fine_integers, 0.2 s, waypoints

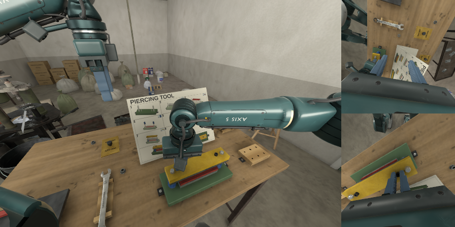R 350 44 120, 0 0 -100, -33 94 0, 11. L 367 259 359, 0 0 -100, 82 57 0, 58. Base. Camera 116 21 474, 83 20 -53, 23 -97 0
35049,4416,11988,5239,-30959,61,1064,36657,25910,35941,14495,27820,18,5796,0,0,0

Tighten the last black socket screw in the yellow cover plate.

35157,4422,11970,-2619,-31322,39,0,36682,25936,35906,14492,27822,11,5795,9,5,0
